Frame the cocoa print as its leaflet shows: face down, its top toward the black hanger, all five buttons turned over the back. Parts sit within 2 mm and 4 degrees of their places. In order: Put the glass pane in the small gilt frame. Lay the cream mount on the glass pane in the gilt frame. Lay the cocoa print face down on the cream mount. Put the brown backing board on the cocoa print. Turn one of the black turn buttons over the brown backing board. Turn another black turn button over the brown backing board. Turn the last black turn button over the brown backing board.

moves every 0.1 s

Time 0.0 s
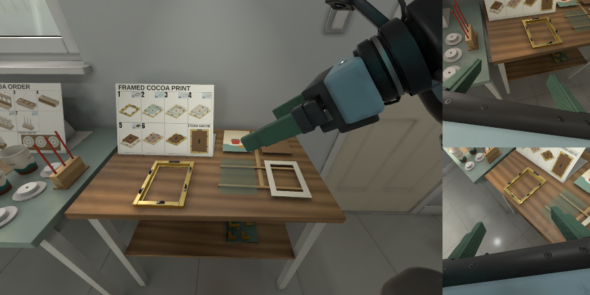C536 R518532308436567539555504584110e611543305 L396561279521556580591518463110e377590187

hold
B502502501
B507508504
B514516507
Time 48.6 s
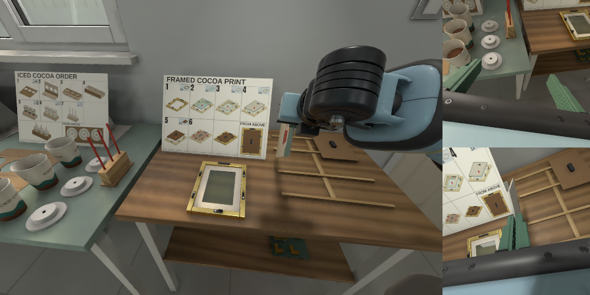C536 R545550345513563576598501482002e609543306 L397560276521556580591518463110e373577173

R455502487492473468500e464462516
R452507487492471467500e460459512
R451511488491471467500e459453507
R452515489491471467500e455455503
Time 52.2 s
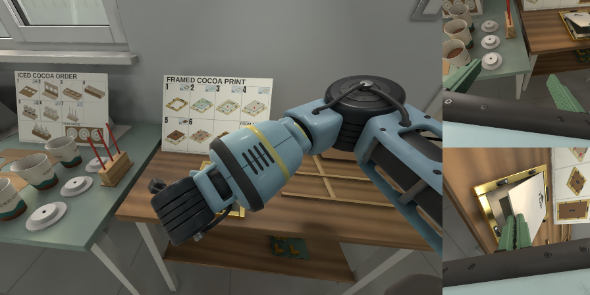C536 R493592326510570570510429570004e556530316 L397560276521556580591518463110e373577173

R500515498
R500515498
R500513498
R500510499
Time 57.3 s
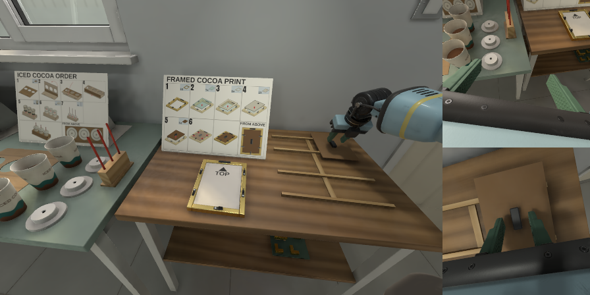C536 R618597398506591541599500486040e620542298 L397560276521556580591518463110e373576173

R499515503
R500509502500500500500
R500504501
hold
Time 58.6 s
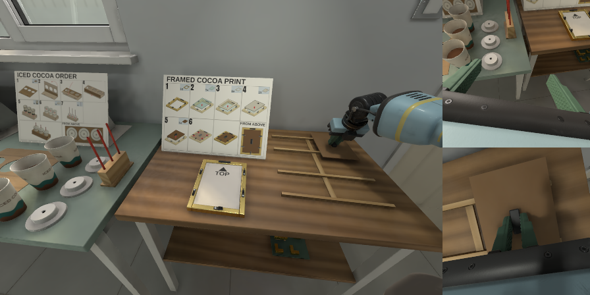C536 R617599398506591542599500485015e619543299 L397560276521556580591518463110e373576173

R483480490
R472480484
R463486477
R457492472499500500500
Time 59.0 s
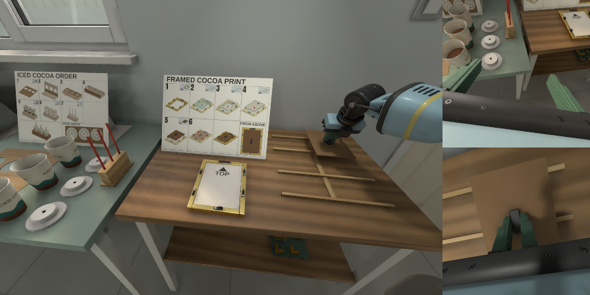C536 R604592390507591542599499485015e623540295 L397560276521556580591518463110e373576173

R454496469e508494493
R454497468e506495495
R455498466498500500500e503497497
R456498465e499497499
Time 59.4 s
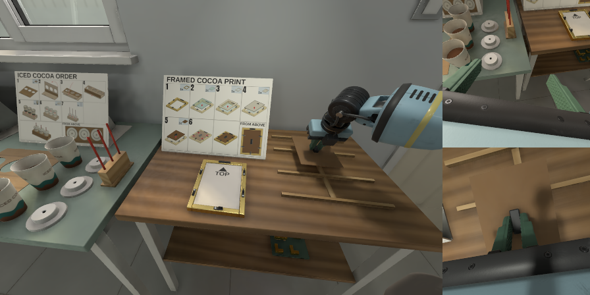C536 R584591376508591541599499485015e626539292 L397560276521556580591518463110e373577173

R456497465e498497502
R455499464e495496504
R455500465498500500500
R455499466
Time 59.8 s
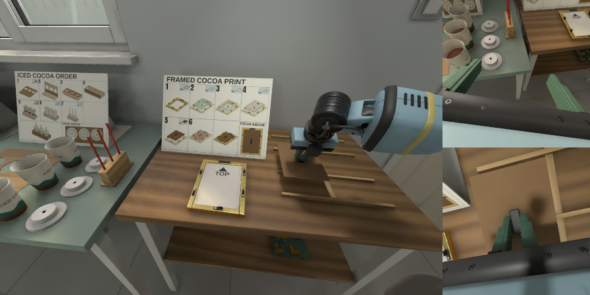C536 R565590361508592540599498485015e624537294 L397560276521556580591518463110e373577173

R454500467
R453501469e478491517
R451501472498500500500
R450501476
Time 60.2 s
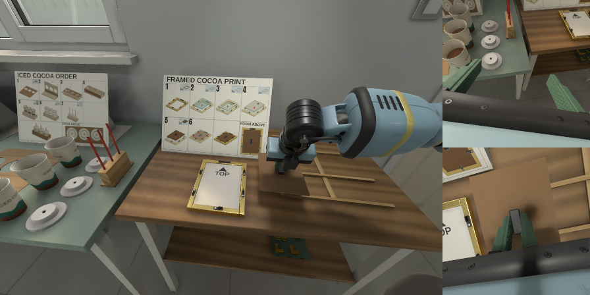C536 R545590348508592538599498485015e615534301 L397560276521556580591518463110e373577173

R449502480
R448502483e456492522
R446502488499500500500
R446502493
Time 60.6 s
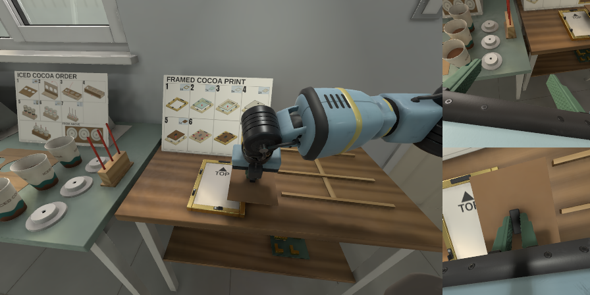C536 R522591342509592537599497484015e596531311 L397560276521556580591518463110e373576173

R451505496
R459507498
R472508499
R484507500
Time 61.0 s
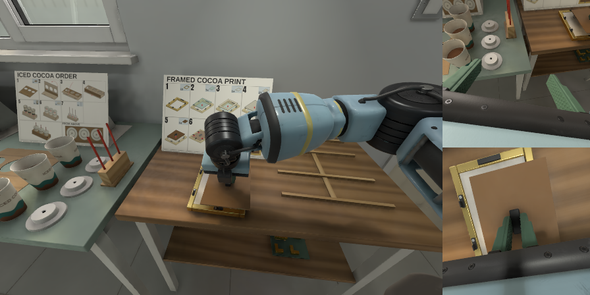C536 R506594341509593537599497484015e578532316 L397560276521556580591518463110e373576173

R493504500
R498501500499499500500e497497500
hold
R500499500500500500500
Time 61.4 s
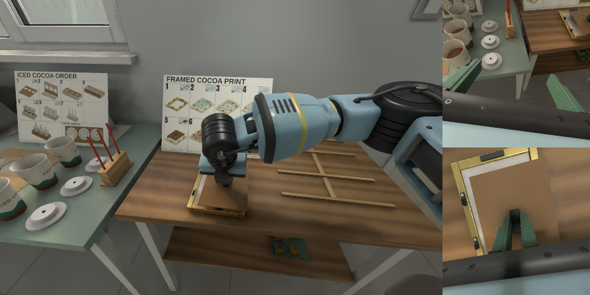C536 R505595341508593536599497485015e576532316 L397560276521556580591518463110e373576173

hold
hold
R497501506
R493503511499500500500
R492505512
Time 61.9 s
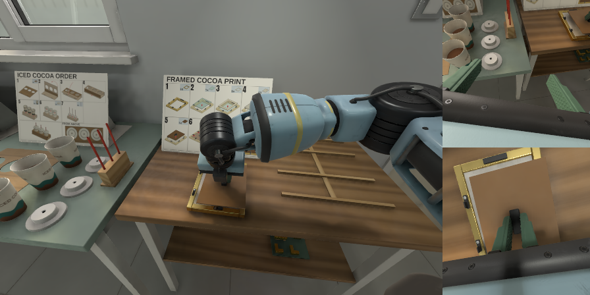C536 R504595343509593536599497485015e574533316 L397560276521556580591518463110e373576173

R493506510499499499500
R496507507
R498507504
R498504504
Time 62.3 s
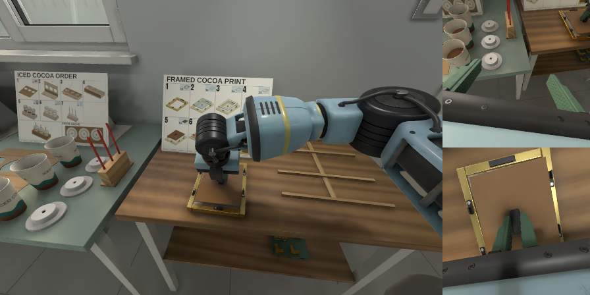C536 R502598346509593535599496486015e572535317 L397560276521556580591518463110e373576173

R497501504
R497500503500500501500
R498500502
R500501501501500502500
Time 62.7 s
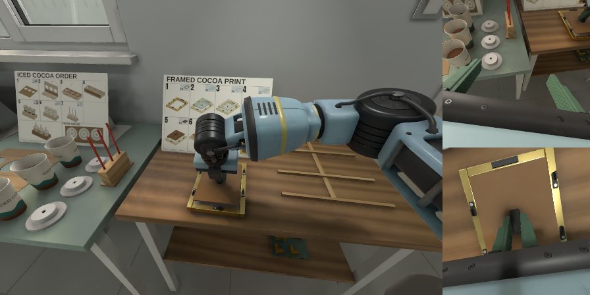C536 R501598347508593535599497486015e571535317 L397560276521556580591518463110e373576173

R500502501502500503500
R500503500502500502500
R500503500502500501500
R500503500503500500500
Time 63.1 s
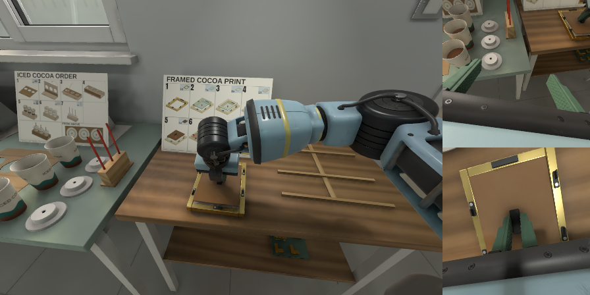C536 R501599348506593538599500485015e572536317 L397560276521556580591518463110e373576173

R500503500503500500500
R500503499503500500500
R500503499502500499500
hold
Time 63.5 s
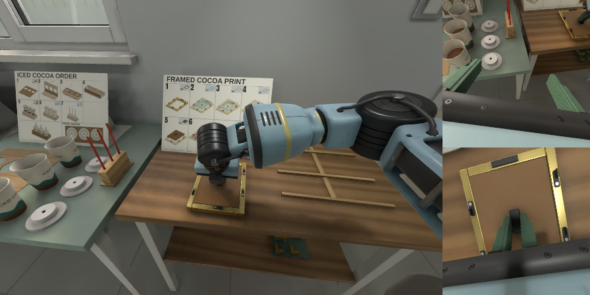C536 R501600347506591542599500486015e572536317 L397560276521556580591518463110e373576173

hold
R500501500500500500510
R500501500500500500509
R500500500
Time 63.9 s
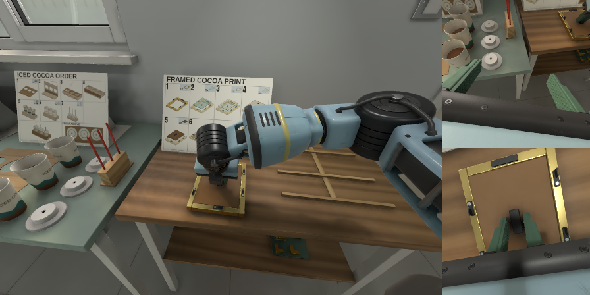C536 R501601347506591542599500485024e572536317 L397560276521556580591518463110e373576173

hold
R500498500
R500495500
R500490499
R500484499
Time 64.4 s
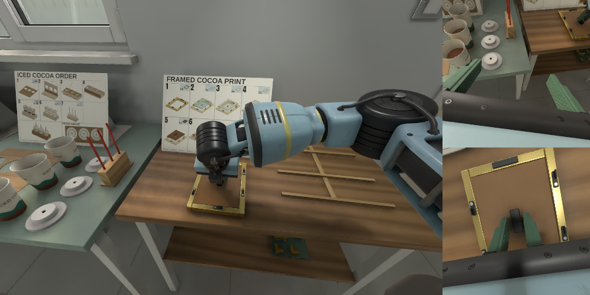C536 R501599347506591542599500485024e572535317 L397560276521556580591518463110e373576173

R501481499500500501526
R504484502497498503500
R509491507494496505500e521496497
R518493513489494509500
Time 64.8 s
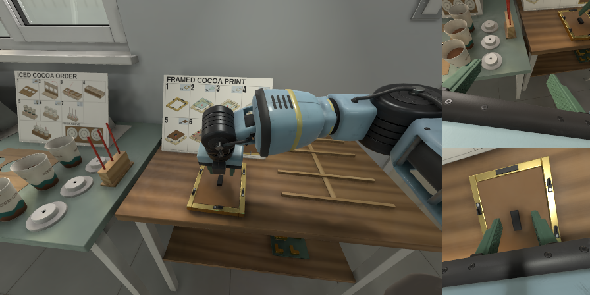C536 R503592348501593538599503488050e577533316 L397560276521556580591518463110e373577173

R525492518485492513500
R528493520483491516500
R528494520483490516500
R523498518485491514500
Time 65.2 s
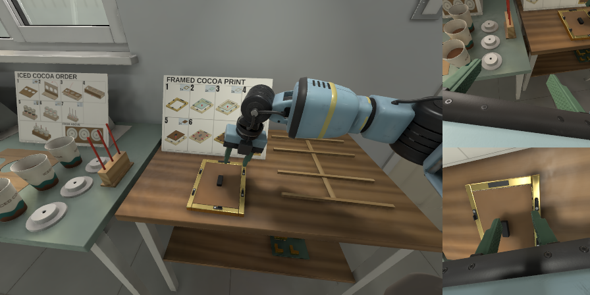C536 R514589356477596513597523499050e594538313 L397560276521556580591518463110e373577173

R515503514488493511500
R506506508492495507500
R500506504
R498504501
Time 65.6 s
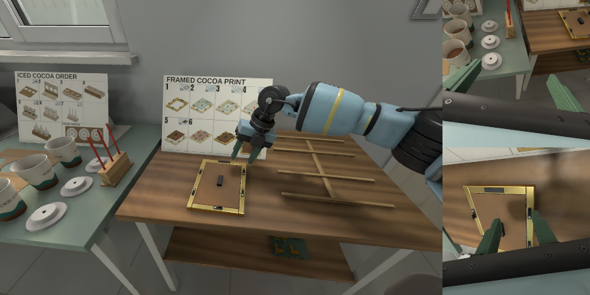C536 R518591360466594499594534503050e596542312 L397560276521556580591518463110e373577173

hold
hold
R500500500
R500501500
R499505501
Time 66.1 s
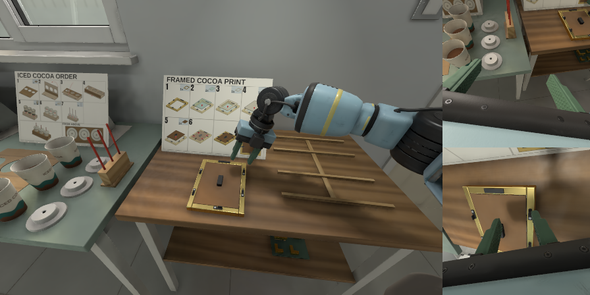C536 R517592360466594499594534502050e596542312 L397560276521556580591518463110e373577173

R499510501500499501500
R498514501
R497514501
R492509500
